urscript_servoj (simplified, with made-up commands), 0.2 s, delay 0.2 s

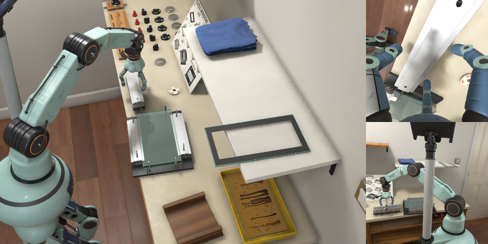R joints -45 50 68 -3 60 46, 419 446 84, -7 0 -100, 100 1 -7, 98, tips 0 -57 147, 49 28 147, -49 28 147. Torso joints 284. Base. Camera 318 -1151 1491, 14 67 -73, 97 -23 -3
servoj([-0.7780, 0.8754, 1.1799, -0.0476, 1.0455, 0.7942])
rq_move(80)
set_thumb([0.000, -0.057, 0.147])
set_index([0.049, 0.028, 0.147])
set_middle([-0.049, 0.028, 0.147])
set_torso([0.284])
set_base([0.000, 0.000, 0.0000])

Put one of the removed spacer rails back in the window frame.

servoj([-0.7718, 0.8967, 1.1955, -0.0456, 1.0005, 0.7790])
rq_move(81)
set_index([0.049, 0.028, 0.146])
